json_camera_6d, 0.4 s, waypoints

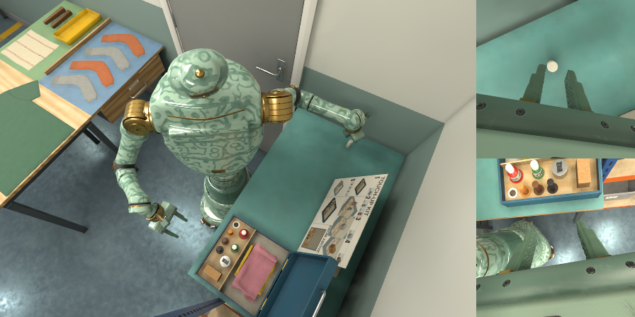R -235 278 1071, 53 56 64, -43 82 -37, 60. L 574 -107 1324, 38 29 88, 36 83 -43, 30. Base. Camera 1288, -6 -44 -90
{"right": {"position": [-0.235, 0.278, 1.071], "rotation": [0.733, 0.078, -0.676, -0.431, 0.822, -0.372], "gripper": 0.060}, "left": {"position": [0.574, -0.107, 1.324], "rotation": [0.854, -0.474, -0.213, 0.356, 0.831, -0.427], "gripper": 0.030}, "base": [0.000, 0.000, 0.000]}

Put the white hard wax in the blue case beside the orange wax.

{"right": {"position": [-0.235, 0.278, 1.071], "rotation": [0.733, 0.079, -0.675, -0.431, 0.822, -0.372], "gripper": 0.060}, "left": {"position": [0.581, -0.101, 1.351], "rotation": [0.850, -0.484, -0.208, 0.366, 0.827, -0.427], "gripper": 0.030}, "base": [0.000, 0.000, 0.000]}
